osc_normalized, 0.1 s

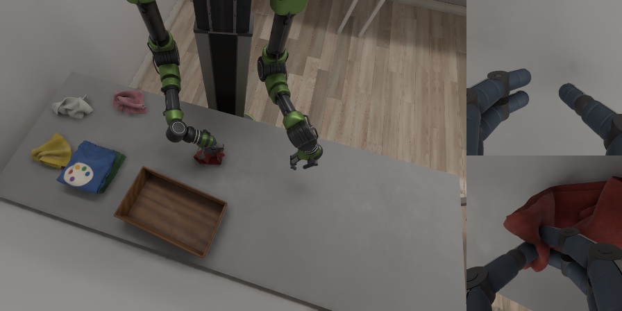R 355 3 867, 0 40 -92, 0 -92 -40, 0, tips 0 -11 145, 12 4 146, -12 5 146. L 421 379 933, 17 -3 -98, 3 100 -3, 26, tips 0 22 146, 12 -21 147, -12 -21 147. Base. Camera 723 106 1835, -34 -2 -94, -8 100 1

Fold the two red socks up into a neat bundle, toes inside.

[-0.001, -0.026, -0.004, 0.039, 0.013, -0.006, 1.00, 0.000, 0.000, 0.000, 0.000, 0.000, 0.000, 0.000, 0.000, 0.000, 0.000, 0.000, 0.000, 0.000, 0.000, 0.000, 0.59, 0.000, 0.000, 0.000, 0.000, 0.000, 0.000, 0.000, 0.000, 0.000, 0.000, 0.000, 0.000]
